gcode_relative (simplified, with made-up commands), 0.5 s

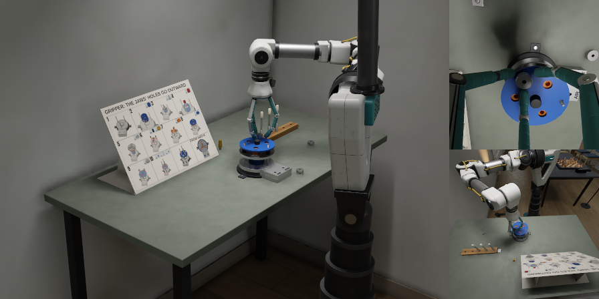R 409 -439 116, 0 0 -100, -70 72 0, 34, tips 0 -23 199, 21 12 200, -20 12 200. Base. Camera -204 1749 1043, 29 -87 -40, -95 -32 1

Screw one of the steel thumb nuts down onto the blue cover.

G91 G1 X-0.3 Y-0.1 Z0.2 A0.2 B-0.1 C56.6 S35.1
